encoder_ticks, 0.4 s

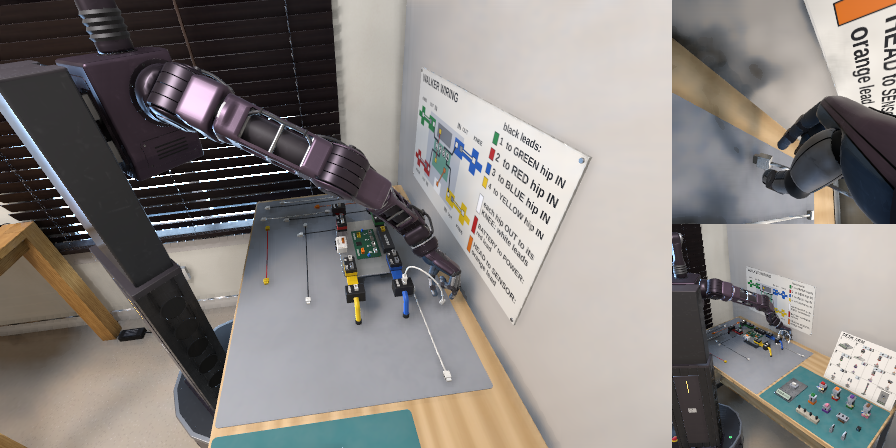R joints 43 59 -91 52 40 -58 91, 336 -599 36, -40 -19 -90, 34 -94 5, 14, tips 12 20 104, 13 58 106, 5 37 62, -8 34 55, -18 33 50. Torso joints 753. Base. Camera -194 -746 646, 59 54 -60, 63 -77 -8
2532,2725,1010,2640,2501,1384,3081,14,12,20,104,13,58,106,5,37,62,-8,34,55,-18,33,50,753,0,0,2048

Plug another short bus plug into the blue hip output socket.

2553,2749,1018,2689,2498,1348,3074,15,12,21,104,13,58,106,5,37,62,-8,34,55,-17,33,50,753,0,0,2048
